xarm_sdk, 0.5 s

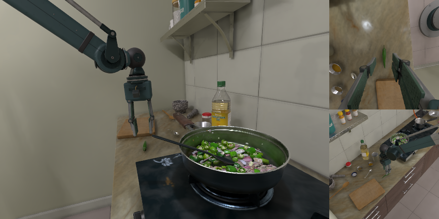R 885 373 97, 0 0 -100, -100 3 0, 56. Camera 971 -313 345, 3 97 -24, 100 -5 -8
arm.set_servo_cartesian([885.1, 373.5, 97.5, 179.8, -0.1, -91.7])
arm.set_gripper_position(290)

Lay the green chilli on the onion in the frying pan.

arm.set_servo_cartesian([884.7, 373.3, 71.8, 179.9, -0.1, -90.8])
